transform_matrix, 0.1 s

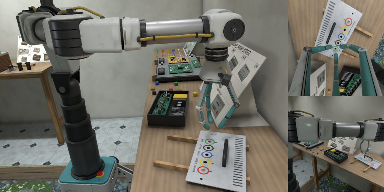R 647 -376 109, -1 1 -100, -94 34 1, 30, tips 0 -21 200, 19 11 200, -19 11 200. Base. Camera 549 -999 471, -16 91 -38, 99 13 -9
matrix: -0.343 -0.939 -0.008 0.647 -0.939 0.343 0.011 -0.376 -0.007 0.011 -1.000 0.109; gripper: 0.030; thumb: 0.000 -0.021 0.200; index: 0.019 0.011 0.200; middle: -0.019 0.011 0.200
base: 0.000 0.000 0.000

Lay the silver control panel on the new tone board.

matrix: -0.260 -0.966 -0.001 0.671 -0.966 0.260 -0.004 -0.415 0.004 0.000 -1.000 0.092; gripper: 0.031
